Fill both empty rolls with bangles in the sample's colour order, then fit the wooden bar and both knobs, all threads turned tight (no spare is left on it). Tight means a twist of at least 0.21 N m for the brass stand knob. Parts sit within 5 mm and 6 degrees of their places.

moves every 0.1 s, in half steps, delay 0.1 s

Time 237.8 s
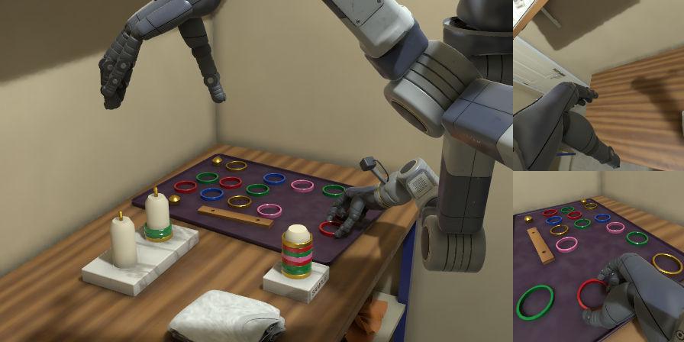C523 R539677579440579488480500598036t516511625i515581626m506544574r490541566l478539559e576634483 L470554433500600500600500501096t515512623i521394624m504394625r487393622l472396602e549556442

Rt500505499i501494499m500500497r500500497l500501498
Rl501500497
Rt499506499i500492499m500500497r500500497l501501497
Rt499507500i500493500m500500497r500500497l501501498
Rm500500497l500500498
Rm500500497r500500497l500500498
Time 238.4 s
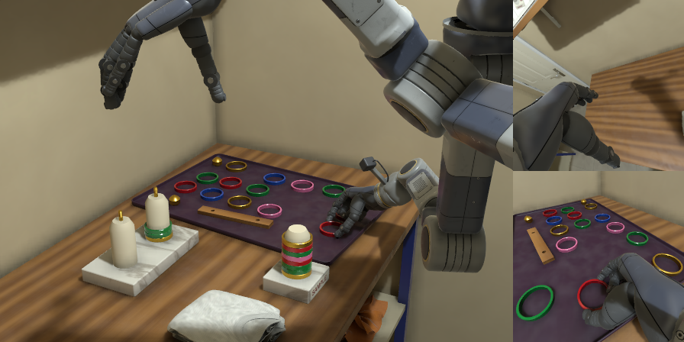C523 R539677579440579488480500598036t516511624i515580625m506544570r490541562l479540556e576634483 L470554433500600500600500501096t515512623i521394624m504394625r487393622l472396602e549556442

hold
R502496498m500500497r500501498l500501498
R502494498
R502490500
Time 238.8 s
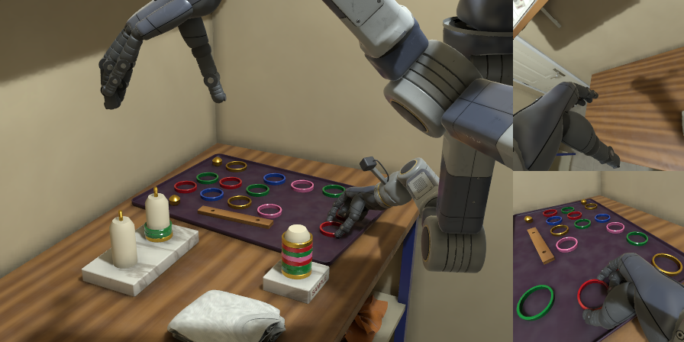C523 R539676579440579488480500598036t515511624i515580625m506544566r490541559l478540553e576634483 L470554433500600500600500501096t515512623i521394624m504394625r487393622l472396602e549556442

R500484498
R496474497
R487468492
R463460481
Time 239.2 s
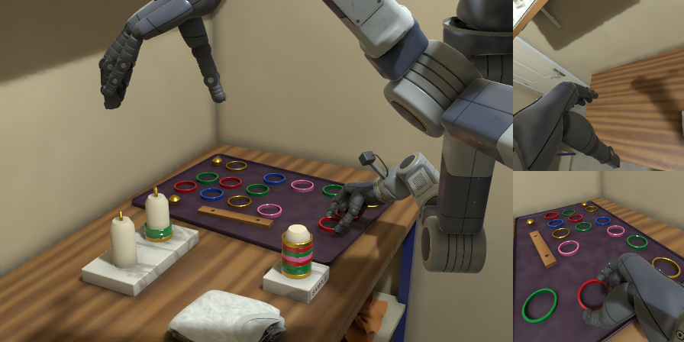C523 R538672579440579488481500598036t515511624i515580626m506544565r490541559l478541553e576634483 L470554433500600500600500501096t515512623i521394624m504394625r487393622l472396602e549556442

R440456470
R423456464
R412458459
R406458460
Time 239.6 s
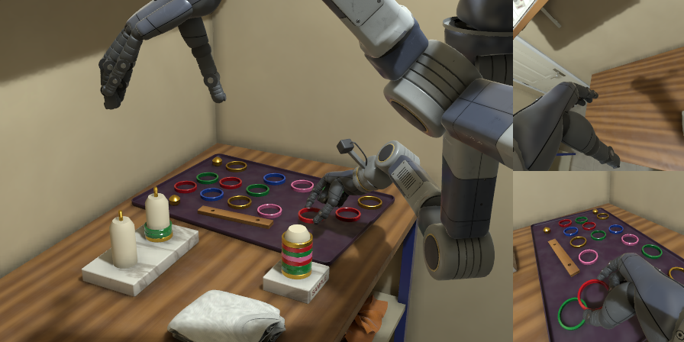C523 R524664573440579488481500598036t515511624i515580625m506544565r490541559l478541553e576634478 L470554433500600500600500501096t515512623i521394624m504394625r487393622l472396602e549556442

R407458464
R406458472
R402458478
R401458483
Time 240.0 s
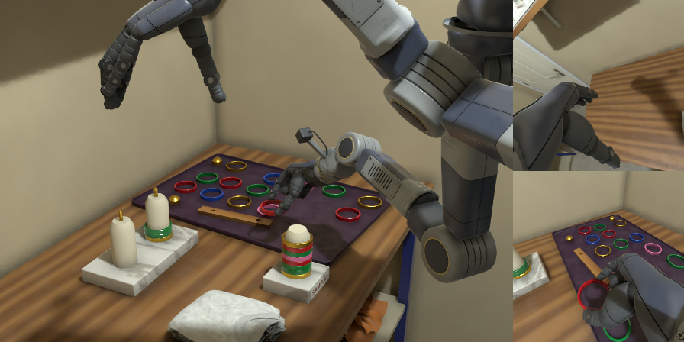C523 R502655566440579488480500598036t515511624i515580626m506544565r490541559l478541553e577634479 L470554433500600500600500501096t515512623i521394624m504394625r487393622l472396602e549556442

R399460485t501507499r500501499
R400458491
R400458495
R401458497e447478561
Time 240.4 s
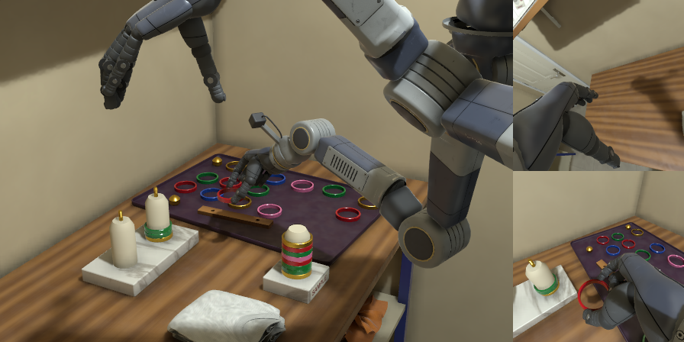C523 R479646564440579488480500598036t515511624i515580626m506544565r490542558l478541553e570633489 L469554433500600500600500501096t515512623i521394624m504394625r487393622l472396602e550556442

R403460499
R411462501
R423468500
R458480499
